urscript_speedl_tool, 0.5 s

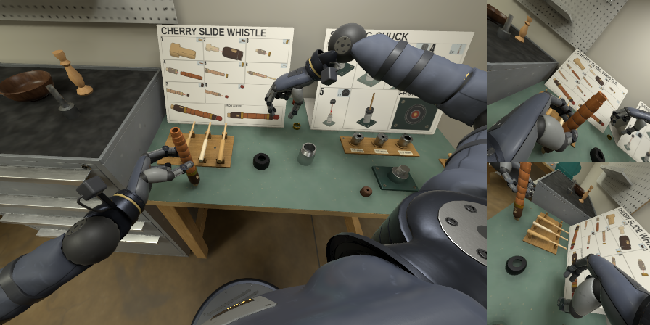R 114 366 477, -1 100 -1, -94 -1 34, 37, tips 15 20 124, 24 73 125, 6 72 125, -10 40 66, -21 40 59. L -140 359 290, 81 25 53, 55 1 -84, 20, tips 15 -30 124, 23 -65 125, 7 -65 125, -10 -43 56, -22 -42 51. Base. Camera 1336, 0 79 62, 100 0 0

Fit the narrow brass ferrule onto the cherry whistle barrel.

speedl(in_tool([-0.102, -0.064, 0.052, 0.02, -0.01, 0.69]), a=5) # right
rq_move(155) # right
set_thumb([0.000, 0.000, 0.000]) # right
set_index([0.000, 0.000, 0.000]) # right
set_middle([0.000, 0.000, 0.000]) # right
set_ring([0.000, 0.000, 0.000]) # right
set_little([0.000, 0.000, 0.000]) # right
speedl(in_tool([0.000, 0.000, 0.000, 0.00, 0.00, 0.00]), a=5) # left
rq_move(241) # left
set_thumb([0.000, 0.000, 0.000]) # left
set_index([0.000, 0.000, 0.000]) # left
set_middle([0.000, 0.000, 0.000]) # left
set_ring([0.000, 0.000, 0.000]) # left
set_little([0.000, 0.000, 0.000]) # left
set_base([0.000, 0.000, 0.000])
